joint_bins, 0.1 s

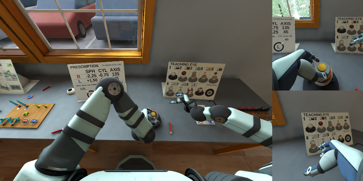R joints 96 80 74 135 35 48 1, 491 -259 153, 51 53 -68, 72 -70 -1, 49, tips 12 -2 105, 12 81 106, 5 37 62, -8 34 56. L joints 109 -21 55 119 78 57 100, 408 -109 99, 29 -70 -65, -93 -36 -3, 26, tips 13 -13 104, 12 -66 105, 5 -37 62, -8 -34 55. Torso joints 738. Base. Head 0 49. Camera 132 -3 649, 66 0 -75, 0 -100 0

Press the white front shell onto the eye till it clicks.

140 125 135 129 151 119 146 154 128 128 128 128 128 128 128 128 128 128 128 128 139 132 125 139 123 125 133 83 128 128 128 128 128 128 128 128 128 128 128 128 127 128 128 128 128 128
